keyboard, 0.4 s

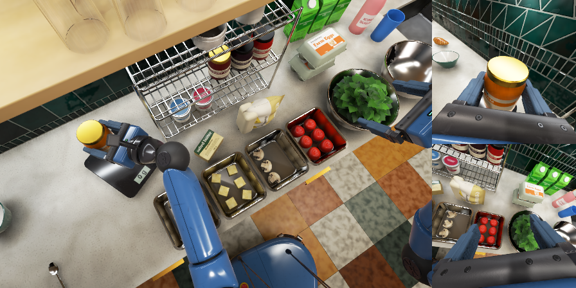R 372 442 242, -25 71 66, 63 -40 67, 94. L -294 544 202, -91 26 31, 33 0 95, 67. Camera 777, 1 95 32, 100 -1 0

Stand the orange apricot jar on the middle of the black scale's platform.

L> a23 f7 w2 q3 x10
